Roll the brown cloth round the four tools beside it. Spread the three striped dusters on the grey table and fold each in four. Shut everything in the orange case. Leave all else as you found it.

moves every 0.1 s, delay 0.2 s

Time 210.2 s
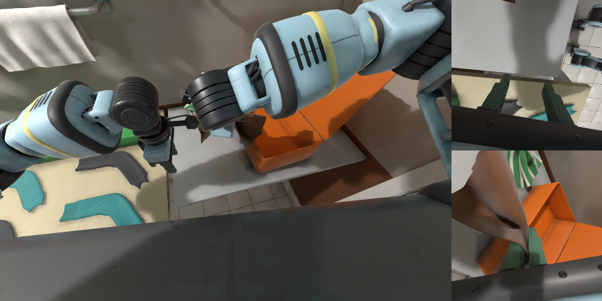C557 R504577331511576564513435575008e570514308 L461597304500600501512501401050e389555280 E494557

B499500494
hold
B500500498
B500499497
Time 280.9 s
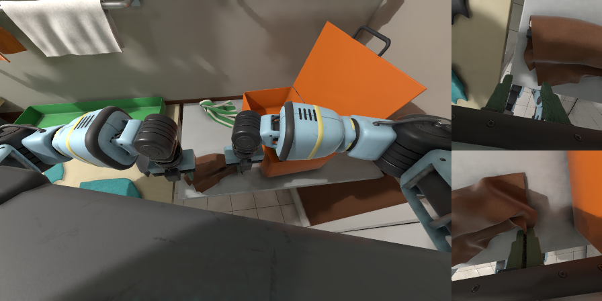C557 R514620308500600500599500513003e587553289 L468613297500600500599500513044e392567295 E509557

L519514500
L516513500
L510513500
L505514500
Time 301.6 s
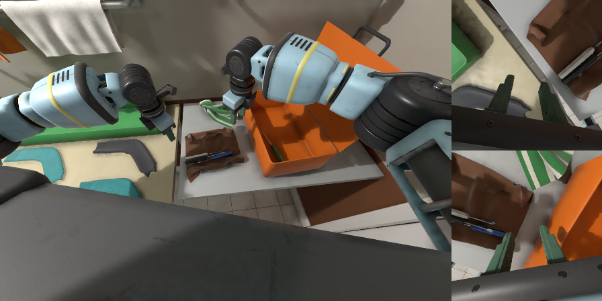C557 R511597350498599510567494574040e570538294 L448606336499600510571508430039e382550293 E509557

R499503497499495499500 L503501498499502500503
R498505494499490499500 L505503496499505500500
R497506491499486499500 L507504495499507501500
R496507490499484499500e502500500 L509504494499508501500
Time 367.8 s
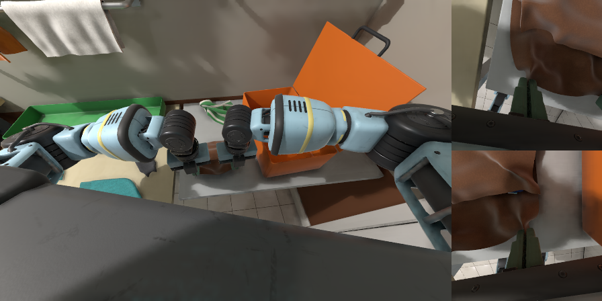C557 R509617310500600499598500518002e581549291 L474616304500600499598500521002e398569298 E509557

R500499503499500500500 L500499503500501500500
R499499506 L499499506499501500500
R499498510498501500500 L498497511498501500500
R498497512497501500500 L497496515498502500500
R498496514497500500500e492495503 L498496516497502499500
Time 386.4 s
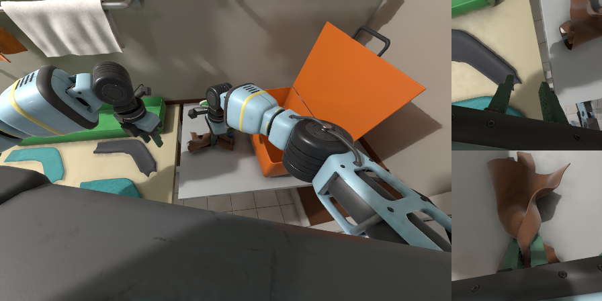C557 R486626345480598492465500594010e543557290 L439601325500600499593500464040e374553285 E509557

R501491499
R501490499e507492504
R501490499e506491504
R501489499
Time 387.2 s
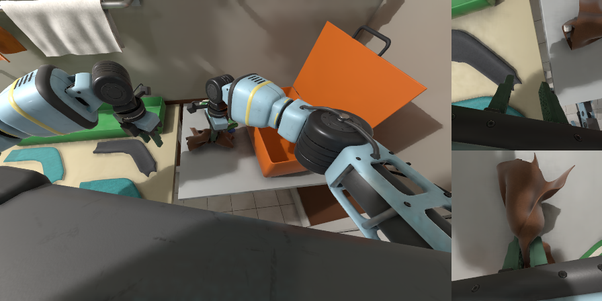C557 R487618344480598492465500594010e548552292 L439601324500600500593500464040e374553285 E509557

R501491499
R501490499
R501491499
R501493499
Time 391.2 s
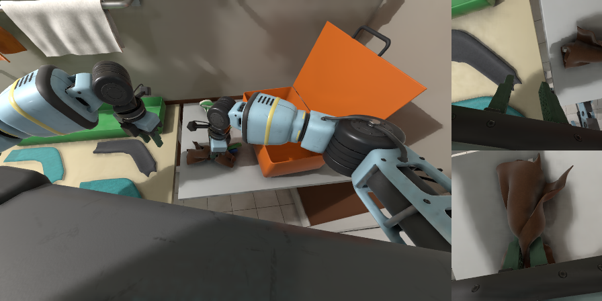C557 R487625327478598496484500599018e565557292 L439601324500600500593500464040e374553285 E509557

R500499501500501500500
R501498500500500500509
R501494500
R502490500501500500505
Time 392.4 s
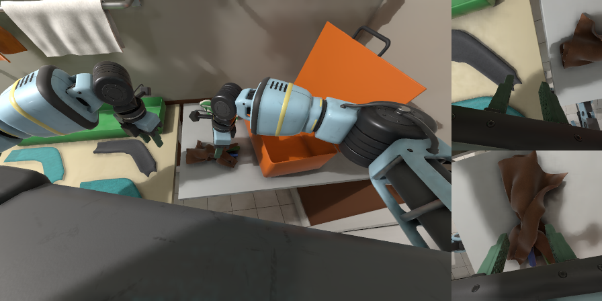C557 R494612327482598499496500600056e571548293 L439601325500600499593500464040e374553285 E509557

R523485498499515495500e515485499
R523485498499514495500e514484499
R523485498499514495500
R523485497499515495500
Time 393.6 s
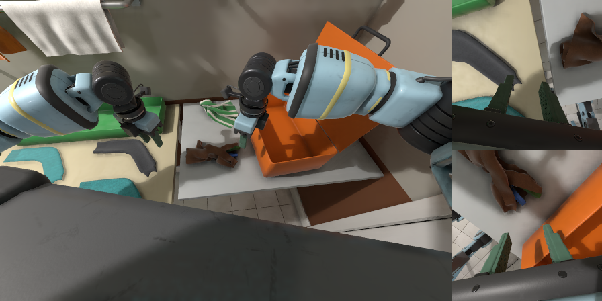C557 R517597324500600501545499589050e586536291 L439601325500600500593500464040e374553285 E509557

hold
hold
L504502503500498500500
L510504506500495500500
L518507511500492500500e515504515
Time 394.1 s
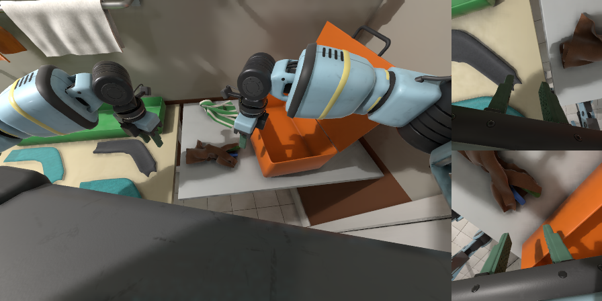C557 R517597324500600501545499589050e586536291 L440601325500600500594500466040e375553286 E509557

L524509516500489500500
L528510519500487500500
L530511519500485500500
L531511519501485500500
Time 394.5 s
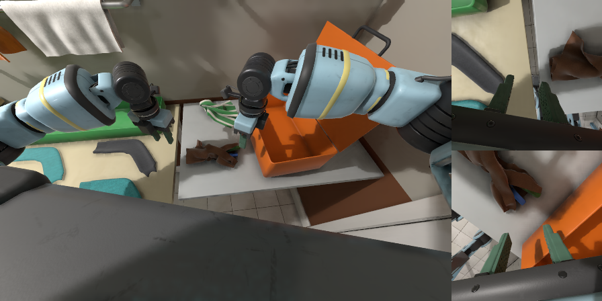C557 R517597324500600501545499589050e586536291 L450605331500600499598500480040e384556293 E509557

L531512519501486500503
L529515519500486500500
L525518517500486500500
L521522514500486500500
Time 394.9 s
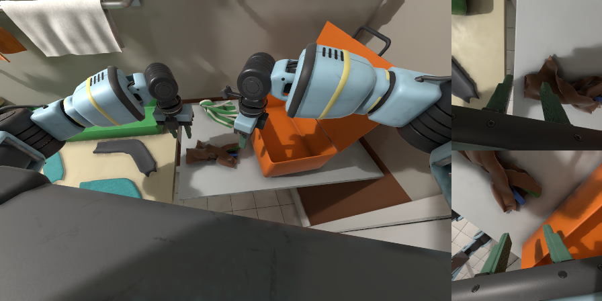C557 R517597324500600501545499589050e586536291 L463610340500600499600500502043e397561301 E509557

L516524512501488500500
L511520509501491500500
L507513505501494500500
L503506502
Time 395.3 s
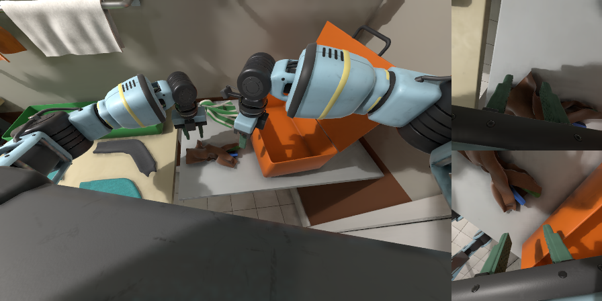C557 R517597324500600501545499589050e586536291 L470619345500600500598500520043e406565303 E509557

L501502501
hold
L500500500
hold
L500502499
L500505498
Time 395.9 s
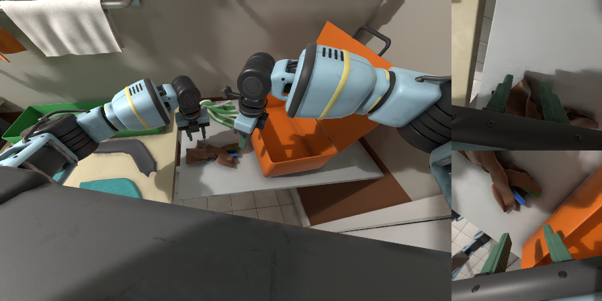C557 R517597324500600501545499589050e586536291 L471621346500600500597500522043e407566304 E509557

L500509497
L500510496e498501499
L500510497
L500507499
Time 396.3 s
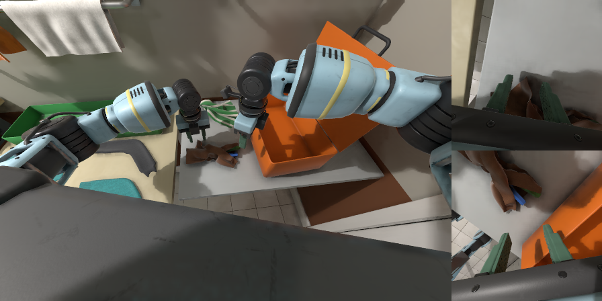C557 R517597324500600501545499589050e586536291 L471624344500600500597500522043e406567303 E509557

L500506499
L500504500
L500502500
hold
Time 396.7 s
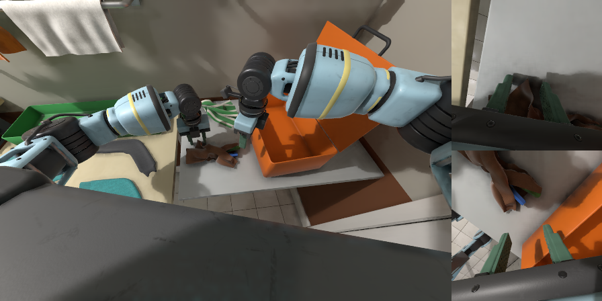C557 R517597324500600501545499589050e586535291 L471627344500600500597500522043e406568303 E509557

hold
L500501500
hold
L500502500
L500502500
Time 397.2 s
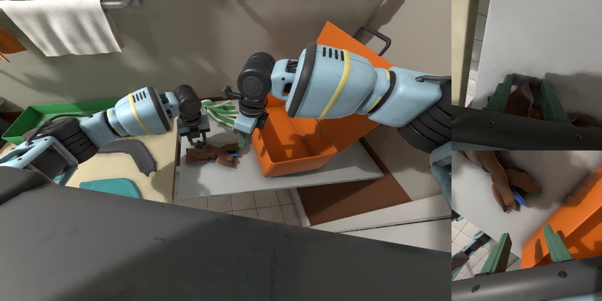C557 R517597324500600501545499589050e586535291 L471627344500600500597500522043e406568303 E509557

L500503500
L500502500
L500502500500500500492
hold
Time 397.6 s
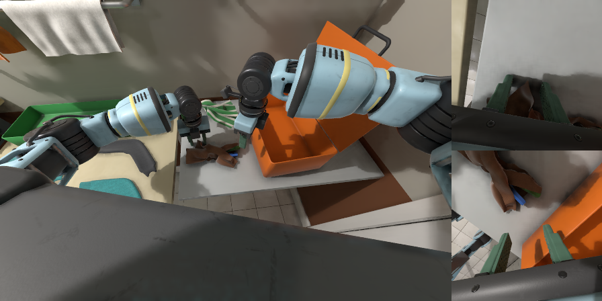C557 R517597324500600501545499589050e586535291 L471628344500600500597500522043e407569302 E509557

hold
hold
L500501499500500500493
hold
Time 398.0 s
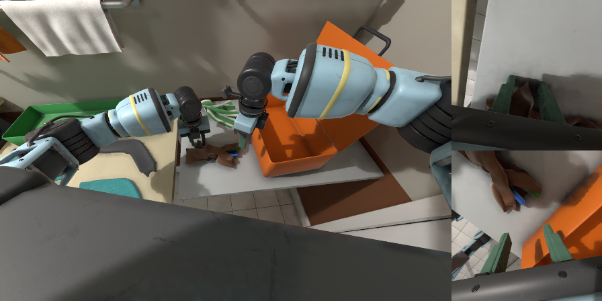C557 R517597324500600501545499589050e586535291 L471628344500600500597500522035e407569302 E509557

hold
L500502500
L500502500499500500493
hold
hold
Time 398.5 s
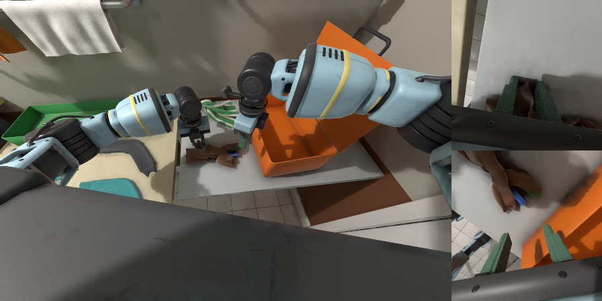C557 R517597324500600501545499589050e586536291 L471628344500600500597500522022e407569303 E509557

hold
L500503500500500500490
L500502500500500500490
L500503499500500500503
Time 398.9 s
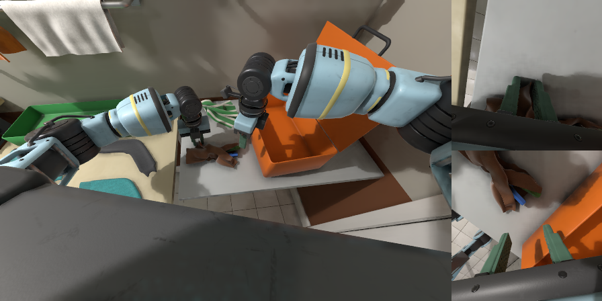C557 R517597324500600501545499589050e586536291 L471629344500600500597500522011e407569303 E509557

hold
L500502499500500500497
hold
hold
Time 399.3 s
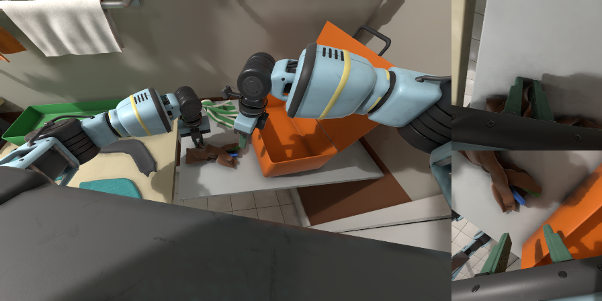C557 R517597324500600501545499589050e586536291 L471628344500600500597500522011e407569303 E509557

R500500500 L499502500
L499502500500500500495
hold
hold
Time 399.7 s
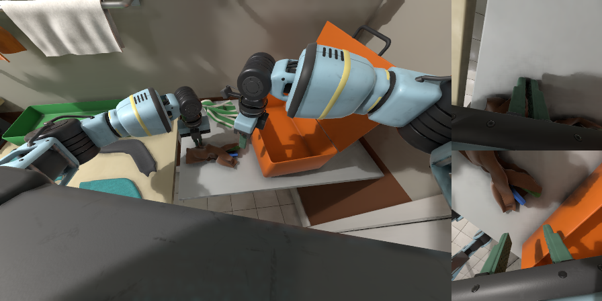C557 R517597324500600501545499589050e586536291 L471628344500600500597500522002e407569302 E509557

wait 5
L500499499
L499496498
L499491497
L499486496500501500500
L499483495500502500500
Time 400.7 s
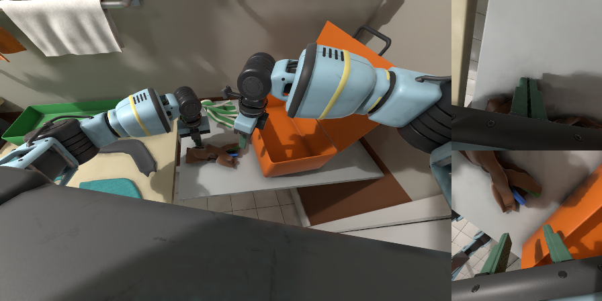C557 R517597324500600501545499589050e586535291 L470627343500600500597500522002e406568302 E509557

L498483493499502500500
L497484491499502500500
L497484490500503500500
L497484489500504500500
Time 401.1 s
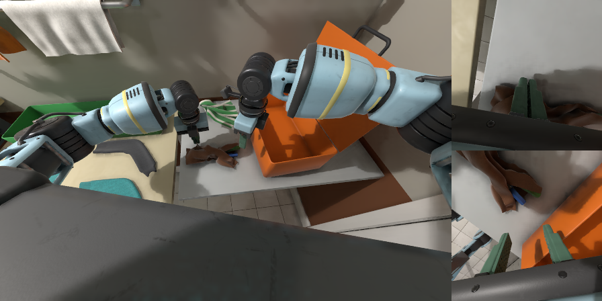C557 R517597324500600501545499589050e586535291 L470620340500600500598500520002e403566302 E509557

L496485489500504500500
L496486488
L496487487500502500500
L496489485
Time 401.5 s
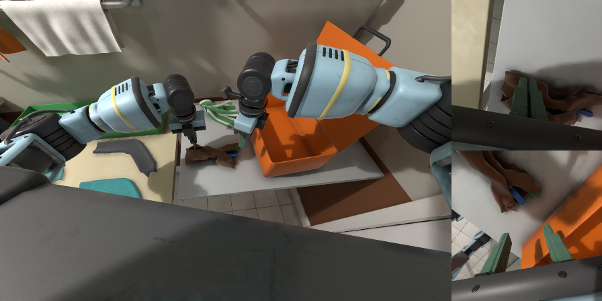C557 R517597324500600501545499589050e586535291 L468614336500600500599500515002e400564301 E509557

L496491484
L495493483
L495493483e490495496
L496494482
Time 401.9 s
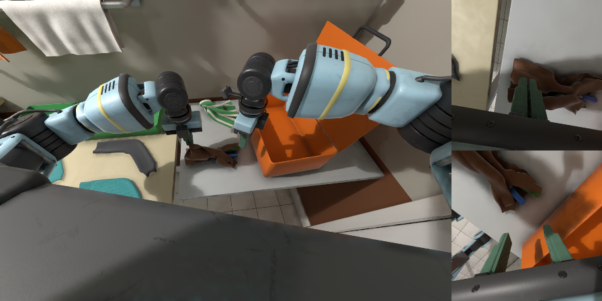C557 R517597324500600501545499589050e586535291 L467609329500600500599500513002e396563300 E509557

L497496482
L497499481
L497500482
L497500482
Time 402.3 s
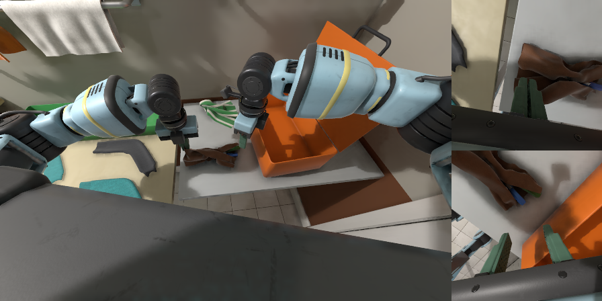C557 R517597324500600501545499589050e586536291 L465607321500600500599500513002e392562298 E509557

L497500484
L498500488
L499500492
hold
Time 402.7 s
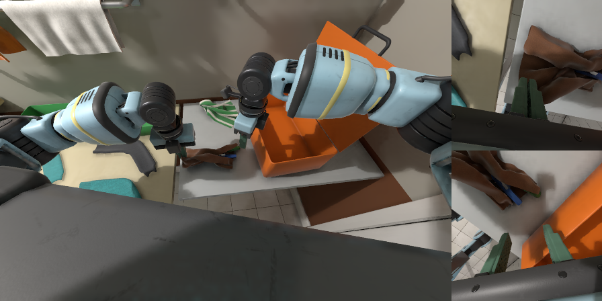C557 R517597324500600501545499589050e586536291 L464607314500600500599500513002e390562296 E509557

hold
hold
hold
hold
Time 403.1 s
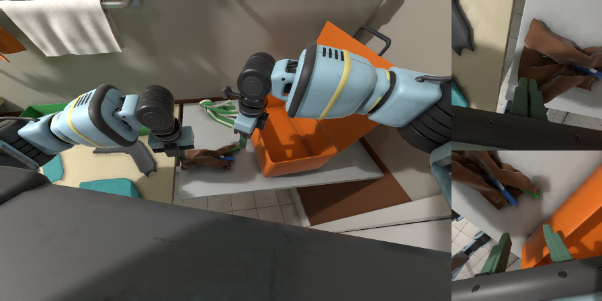C557 R517597324500600501545499589050e586536291 L463607313500600500599500513002e389562296 E509557

L500501497
L500503493
L500505489
L500506486
L501507483
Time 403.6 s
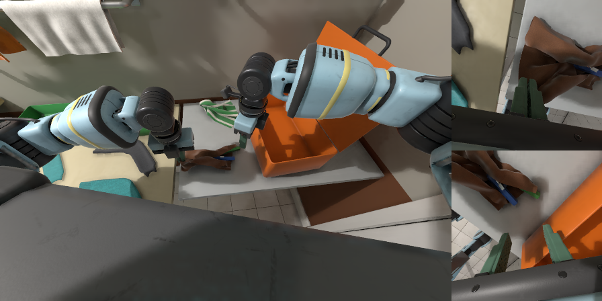C557 R517597324500600501545499589050e586536291 L463608311500600500599500513002e389563295 E509557

L501508482
L501510482
L501511484
L501513484
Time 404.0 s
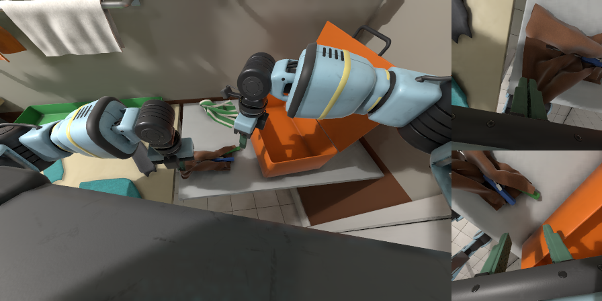C557 R517597324500600501545499589050e586536291 L464611303500600500599500513002e388566293 E509557

L501514485
L501514486e499505497
L502514487
L502515489
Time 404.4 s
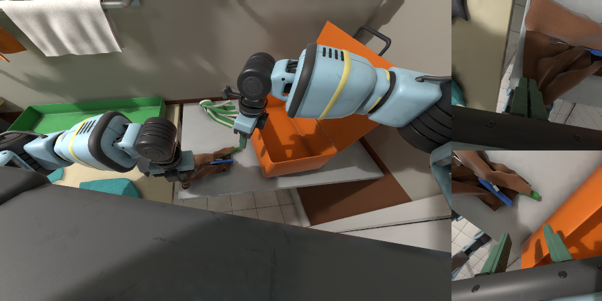C557 R517597324500600501545499589050e586536291 L464616297500600500599500513002e388569291 E509557

L501514490
L501511493
L501508495
hold
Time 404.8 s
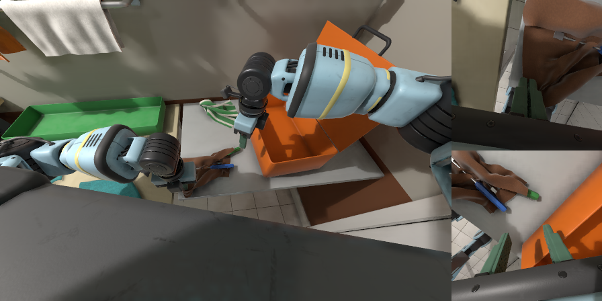C557 R517596324500600501545499589050e586535291 L465622292500600500599500513002e388572290 E509557

hold
hold
R499502499500498500500
R497504497500495500496
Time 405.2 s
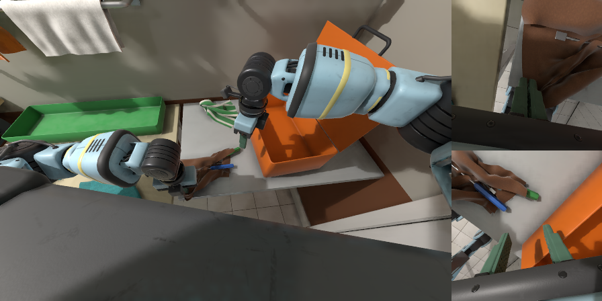C557 R517596324500600501545499589050e586535291 L465624291500600500599500513002e388572290 E509557

R493508495500491500500
R491510494500489500496
R490512493500487500500
R489513492499485500496
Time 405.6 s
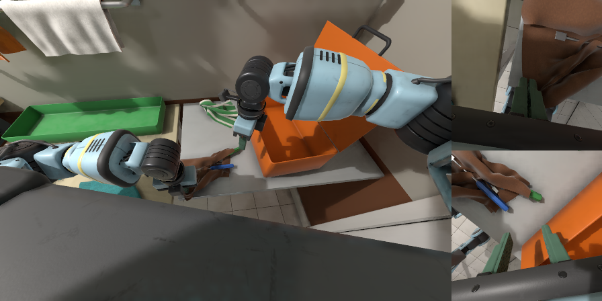C557 R515599323500600501537499593043e584537291 L465624291500600500599500513002e388572290 E509557

R489514491499485500500
R490513492500485500497
R490516492500485500500
R490519492500485500497
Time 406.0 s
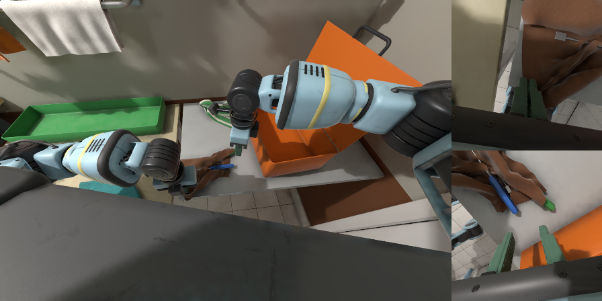C557 R511604319500600500516500599036e581541292 L465624291500600500599500513002e389572290 E509557

R491522492500487500500e492509501
R492523493500489500500e494509500
R495519495500491500500
R497512497500494500500
